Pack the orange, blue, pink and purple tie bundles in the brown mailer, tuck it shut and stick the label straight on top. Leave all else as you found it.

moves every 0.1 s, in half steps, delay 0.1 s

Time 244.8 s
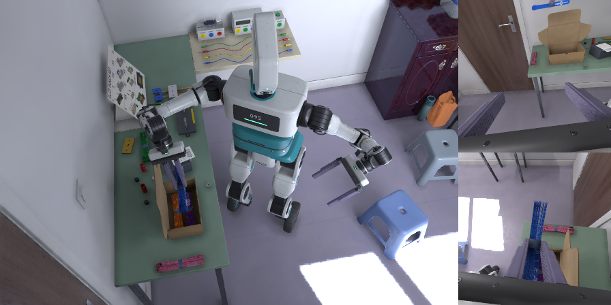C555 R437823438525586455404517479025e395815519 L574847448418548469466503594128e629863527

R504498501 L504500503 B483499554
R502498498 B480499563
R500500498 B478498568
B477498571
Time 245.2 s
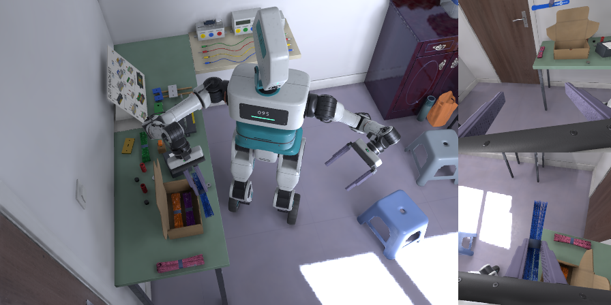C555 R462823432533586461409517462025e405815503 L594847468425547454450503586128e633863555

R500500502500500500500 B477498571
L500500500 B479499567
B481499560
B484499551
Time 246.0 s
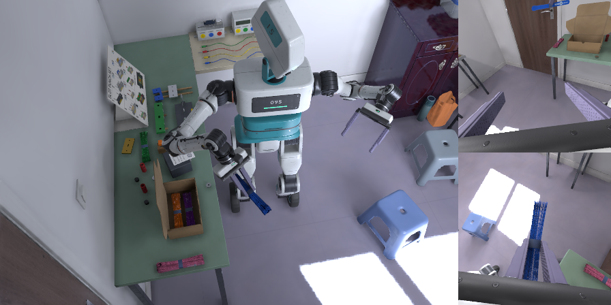C555 R501823432542586472424517437025e425815484 L617847505441547434427503568128e629863599

B511500499
B521500499
B529500500
B537500500
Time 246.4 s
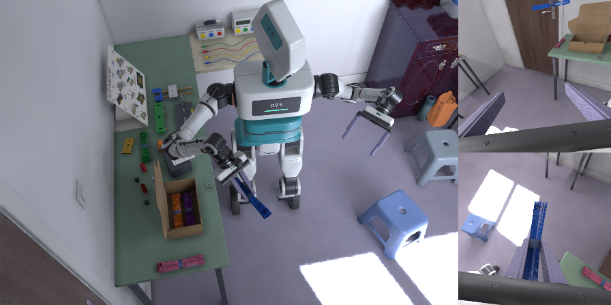C555 R500823424543586472424517437025e426815477 L617847496441547435427503568128e630863591

B544500500
B551500500
B556500500
B560500500
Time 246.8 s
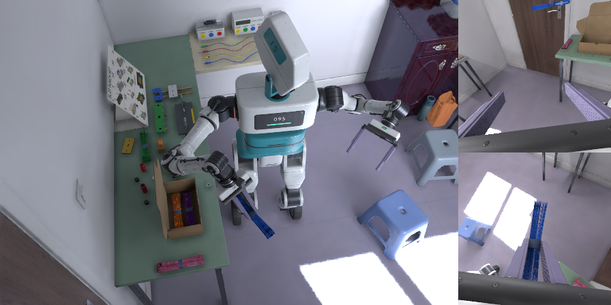C555 R502823406543586472424517437025e427815461 L619847478441547435427503568128e631863576

L500500500 B564500499
B567500499
B569500500
B569500500
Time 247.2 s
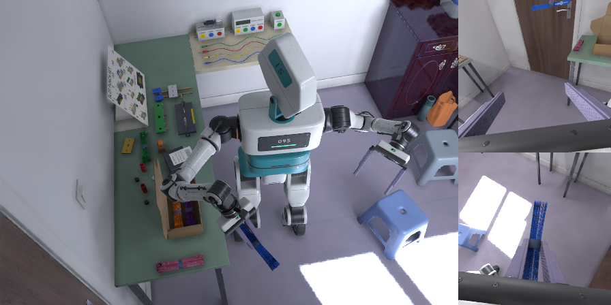C555 R505823377542586472424517437025e430815433 L622847449441547435427503568128e634863547

B568500500
B566500499
B563500499
B559500500
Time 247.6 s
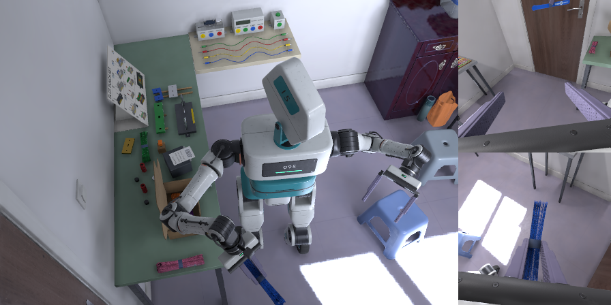C555 R507823347542586472424517437025e433815403 L625847419441547435427503569128e637863517

B553500500
B547500500
B541500500
B534500500
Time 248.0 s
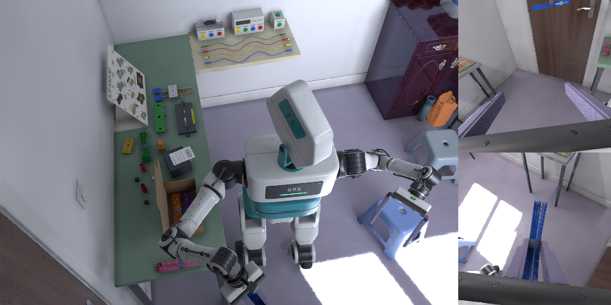C555 R510823322542586472424517437025e435815375 L627847394441547435427503569128e640863489

B526500500
B517500500
B508500500
B502500498
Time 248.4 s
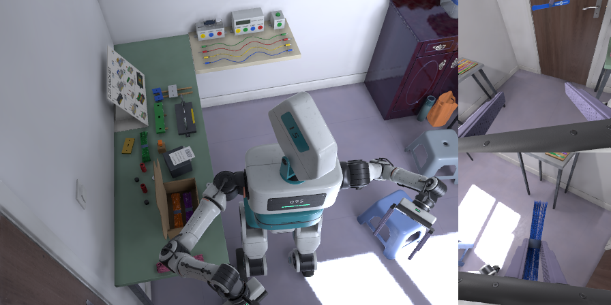C555 R510824314542586472424517437025e436815367 L628847386441548435427503569128e641863481

B499500493
B498500486
B497500479
B496500473
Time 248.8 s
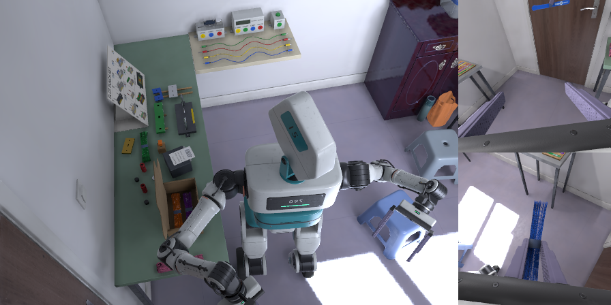C555 R506823316542586471422517440025e434815369 L626847384439547437429503571128e641863479

B496500467
L498500500 B495500461
R498500500 B494500454
B493500449
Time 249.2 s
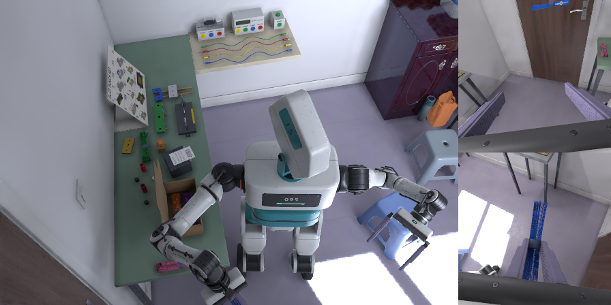C555 R492823322538586466416517449025e427815382 L618847377432547444437503578128e643863470

B492501444
B491501439
B490501434
L500500500 B490500430
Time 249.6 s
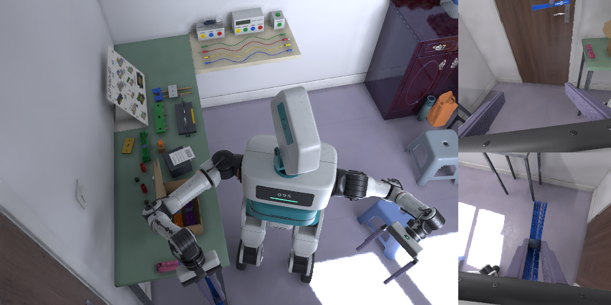C555 R470823336532586460408517464025e417815406 L603847367423547457452503588128e645863455

R498500502 B490500427
B490501424
B489501422
L500500500 B488501420
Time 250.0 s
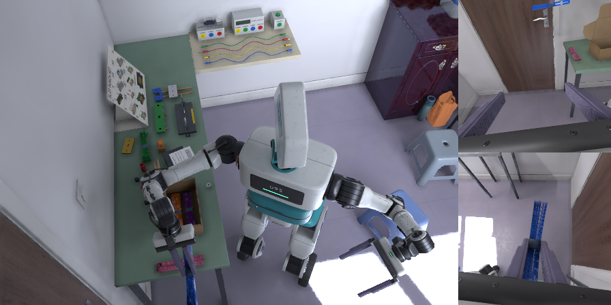C555 R442823363520586453402517489025e409815447 L580847358415547478477503597128e643863430

B488501418
B488501417
B488501417
B488501417
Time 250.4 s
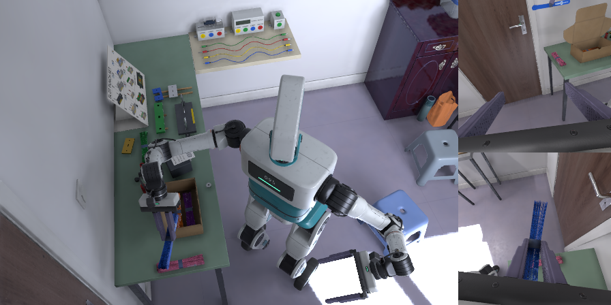C555 R424823395508586450403517514025e413815485 L556847356412547500502503600128e635863409

B489501418
B489501419
B489501421
B489500424
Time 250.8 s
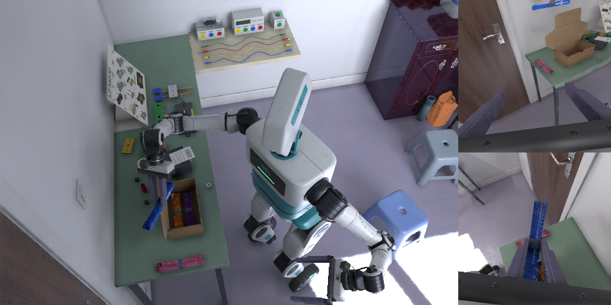C555 R415823425496586449408517535025e422815512 L535847358414547520524503597128e625863396

B490500427
B490501430
B490501434
B491501438
